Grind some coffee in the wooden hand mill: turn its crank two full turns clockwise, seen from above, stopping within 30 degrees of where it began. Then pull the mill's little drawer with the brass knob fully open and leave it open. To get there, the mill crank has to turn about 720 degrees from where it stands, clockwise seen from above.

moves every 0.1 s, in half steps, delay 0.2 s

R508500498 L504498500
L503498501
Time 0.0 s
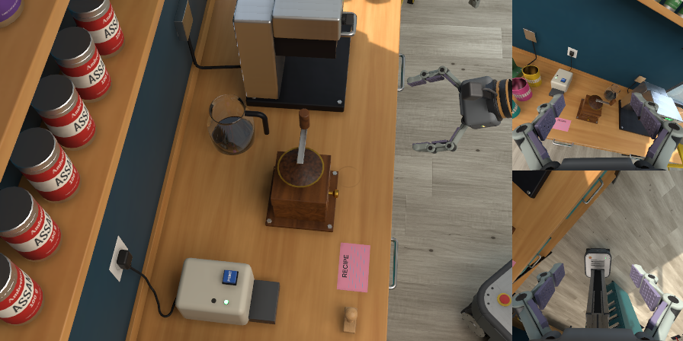C560 R614789527500600500580500560106e683754488 L548738408412545516498464593106e606763336

L496498502
L484498504501502502500
L469500506503504501500
L451504511504506503500
L433510514504508500500
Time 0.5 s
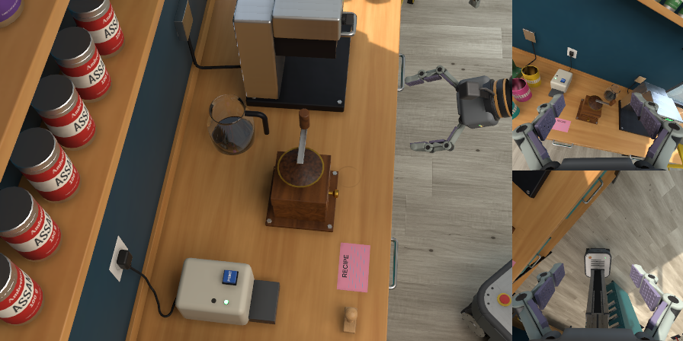C560 R615789527500600500580500560106e683754488 L547738408412545516498464593106e606763336

L417522523e442568560
L406536529502506499500e443574570
L399554537498506496500e441586587
R508498498 L394576547494508494500e444594602
L393598559492508490500
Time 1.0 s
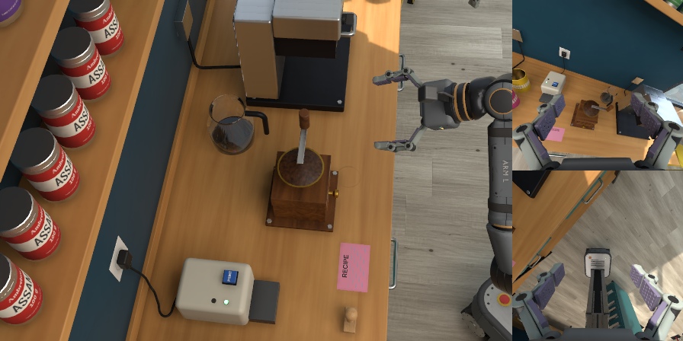C560 R614789527500600500580500560106e683754488 L531742412414545522503461592106e596774346

L398622572486508487500
L410640586482508485500
Re501496497 L429656599477510483500
L449664610474512482500
L471668617471516481500
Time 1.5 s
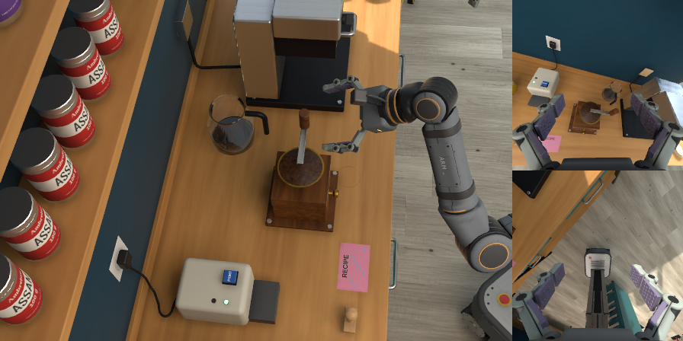C560 R614789527500600500580500560106e682755488 L509764425420555523506468595106e586793368

L493662620469518481500
L510652618467520482500
L522636611469520485500
L532618599473518488500
L534594582478516489500
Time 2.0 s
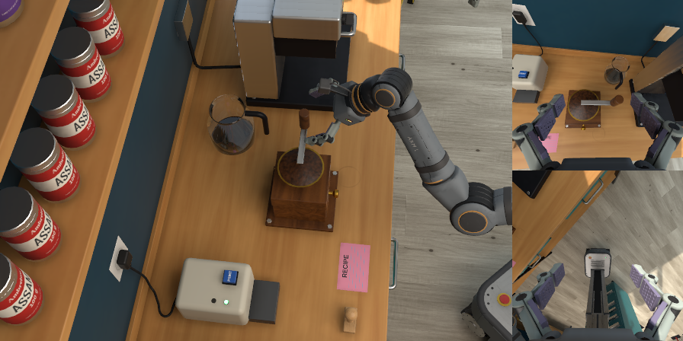C560 R614789527500600500580500560106e683754488 L504797449430569519514487598106e588809394

L532568562482514492500
L524544539488510495500
L516522521494506497500
hold
hold
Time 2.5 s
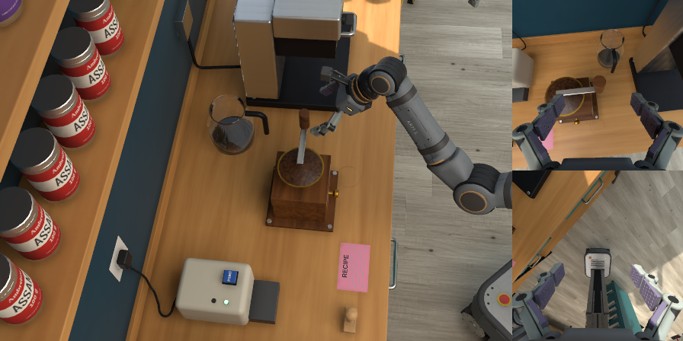C560 R614789527500600500580500560106e683754488 L509814463437576515523500597106e595816409

R509500495
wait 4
L505494497
hold
hold
hold
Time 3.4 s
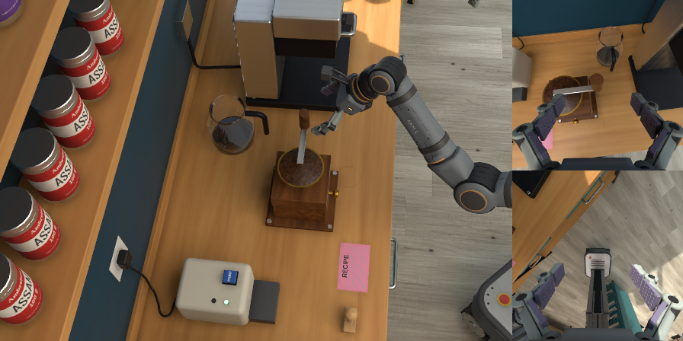C560 R614789527500600500580500560106e683754488 L509814464438577516524500597106e595816409

L490512503500500500460
L475526505500500500460
L465540508500500500460
L465540508498500501460
L473534506501500502460
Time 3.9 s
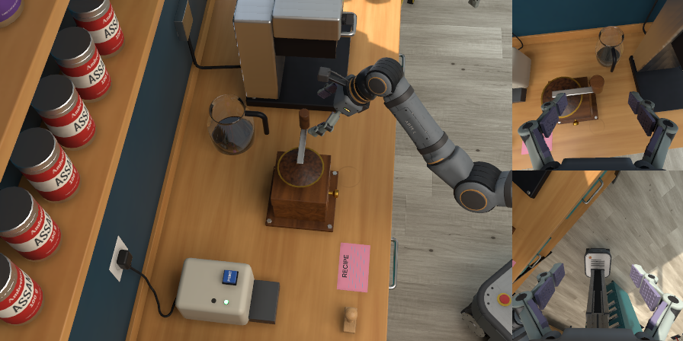C560 R614789527500600500580500560106e683754488 L507817464438577515524500597095e595816410

L482524505501500502465
L492512502
hold
L502498499
L502498499500500500476
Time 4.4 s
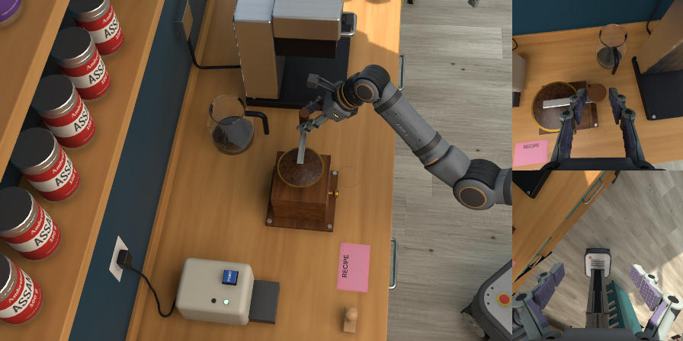C560 R614789527500600500580500560106e683754488 L502823465438577515524500597040e595815411

hold
hold
hold
hold
hold
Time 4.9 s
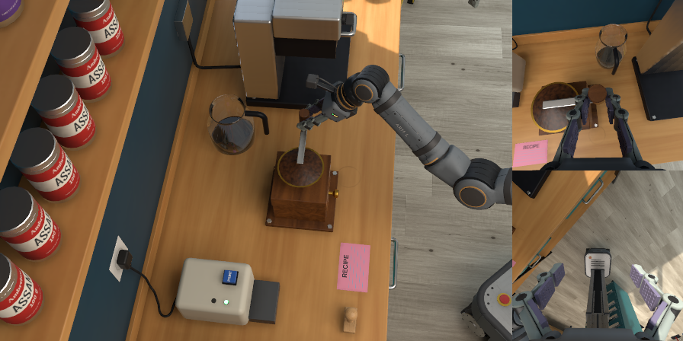C560 R614789527500600500580500560106e683754488 L501823466438577515524500597025e595815411

L519496497499500498500
L537496493499498494500
L567496481497496486500
L593498465496492480500
L607498437494490473500
L603498409492488473500
L583498381493486472500
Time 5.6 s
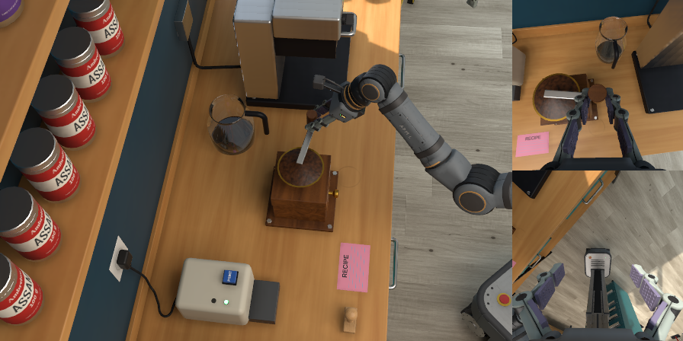C560 R613789527501600500580500560106e683754488 L506823464440579515524500597025e596818408

L556500362494482476500
L519500348494480485500
L484502342495478491500
R504500491 L447500351496482500500
L417500363498482505500
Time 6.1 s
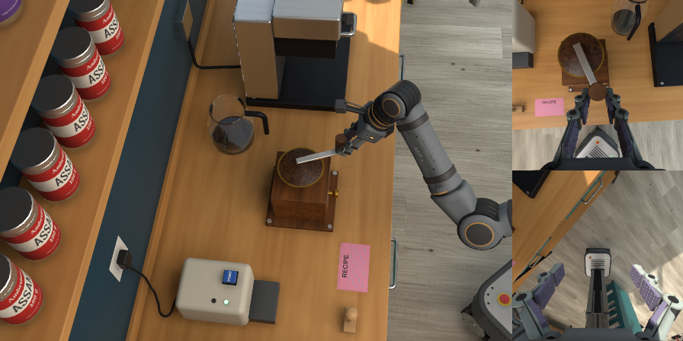C560 R615789528500600500580500560106e683754488 L524823443455589509516499599025e593818385

L393500390501486513500
L375498414500488521500
L362498448501494527500
L352496476500498532500
L354496512500502534500
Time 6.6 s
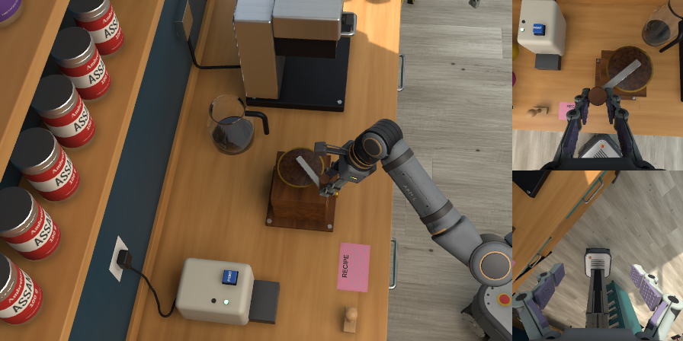C560 R614789527500600500580500560106e683754487 L509823419451587504508499600026e591805364

L360496545500506537500
L381496577501510536500
L403496606502516533500
L435496630504518528500
L465496647505520522500
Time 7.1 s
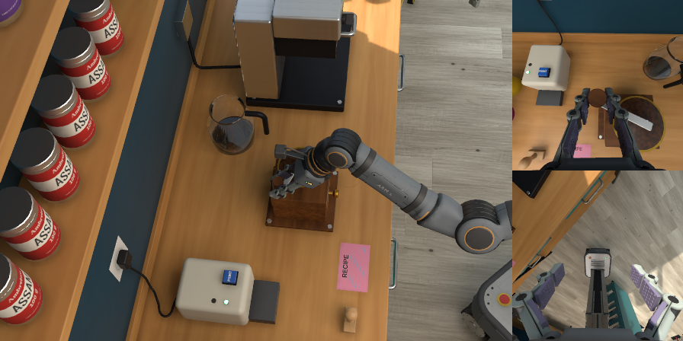C560 R615789527500600500580500560106e683753487 L481823421435576506510500600025e588807386

R507502501e497514504 L504496657503518514500
R511502503e499510503 L541496662503516505500
L579496648501512497500
L607494628500508491500
L625494591498504485500
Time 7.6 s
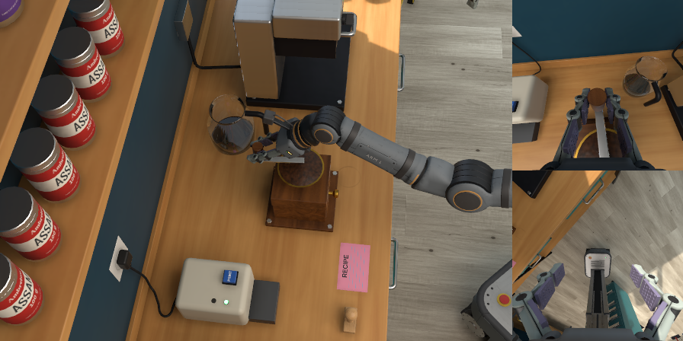C560 R613789526501600500580499561106e683753487 L471823444426566515521501598025e588802406

L641496561497500479500
R510498492 L648496528496496472500
L653498500494492469500
Re499508503 L650498465493490467500
L641500436494490464500
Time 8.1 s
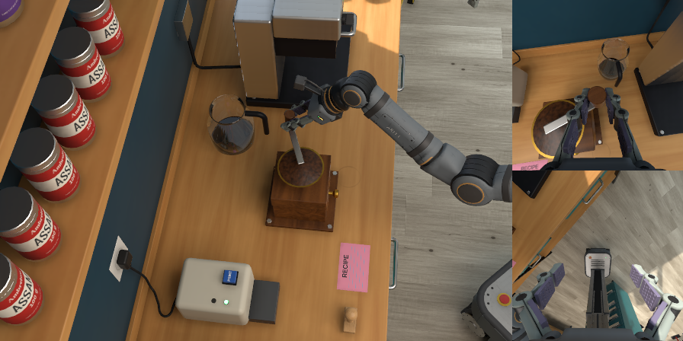C560 R614789527500600500580500560106e683754487 L492823465432571517526501597025e594813412

R513500495 L621500404495488466500
Re500502500 L595500379494486469500
L562502360494482473500
L529502349494482481500
L490502346494480489500
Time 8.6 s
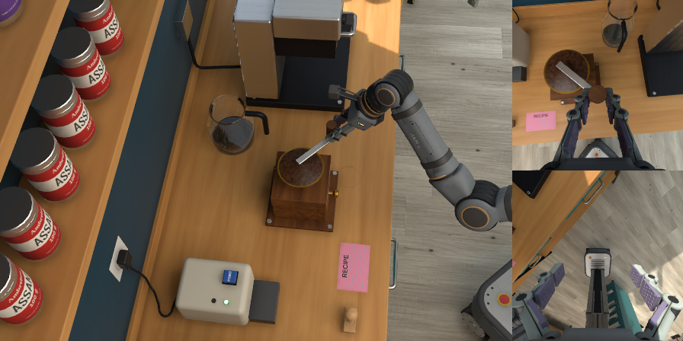C560 R614789527501600500580500560106e683754488 L520823454449585511520499598025e595820398

L456502351496482497500
R503500494 L421500365498484505500
L399500387500486512500
R506500499 L377498415500490521500
L364498445501494527500
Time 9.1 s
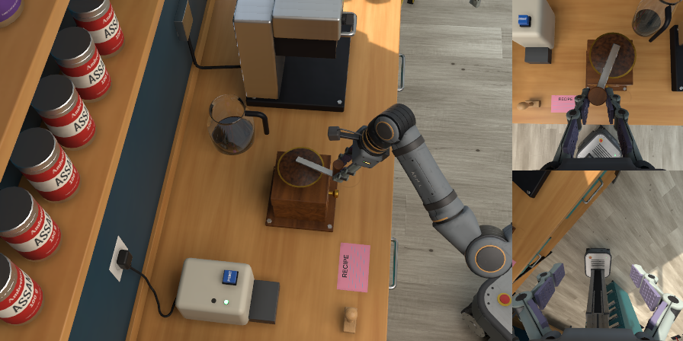C560 R615789527500600500580500560106e683755488 L520823429455589505511499599025e591809368

R506500499 L355496477501498531500
L354496510500502534500
L365496545501506536500
L380496576500510537500
L404496603500514534500
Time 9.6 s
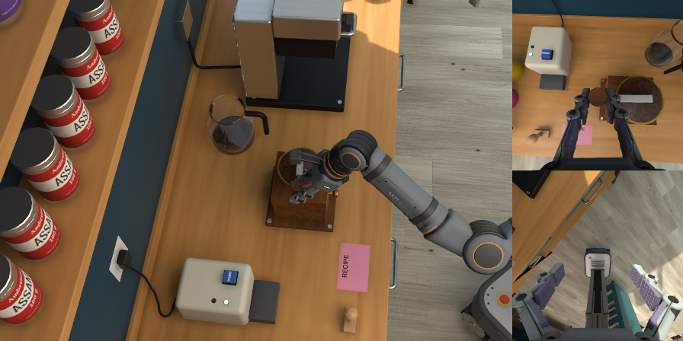C560 R614789527500600500580500560106e683754488 L492823417442582506508499600025e589808374

L428496626502516529500
L465496643503518521500
L498496654503518514500
R509502500 L537496655504516507500
R514500501 L572496648502514499500
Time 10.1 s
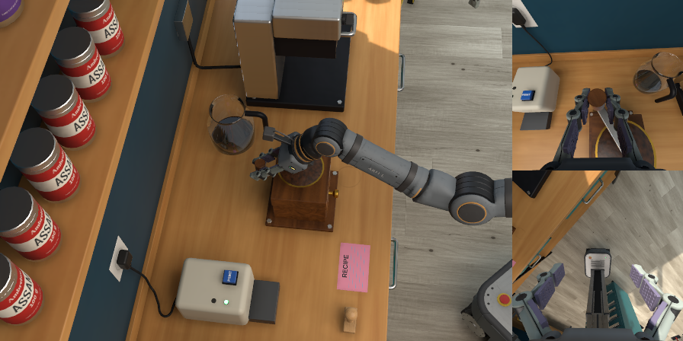C560 R614789527500600500580500561106e683754487 L473823432429569510515501599025e587803400

L607496628500508491500
L626496600499504485500
L628496562498500480500
L621498534497498479500
R509500495 L603498512497498481500
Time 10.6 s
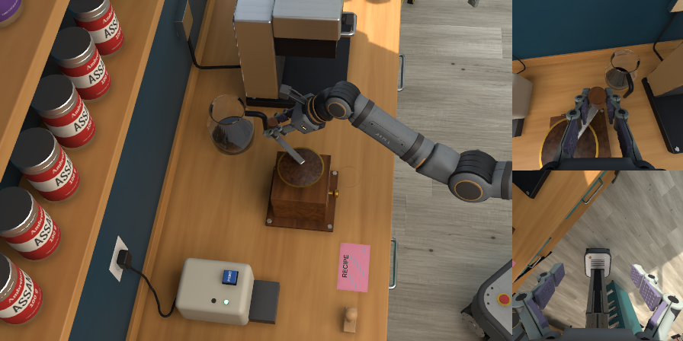C560 R614789528501600500580500560106e683752487 L483823462429568517525501597025e592807412

L582498503498498483500
L555498500
L532498500500498491500
hold
hold
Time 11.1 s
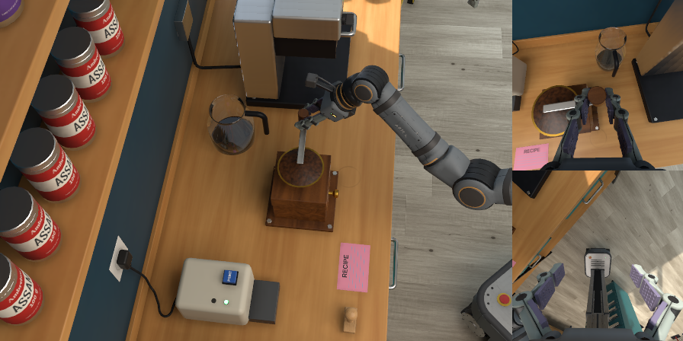C560 R614789527500600500580500560106e683754488 L501823466436576516525501597025e595815411

R511500496
hold
L513498502
hold
L507496501500500500500
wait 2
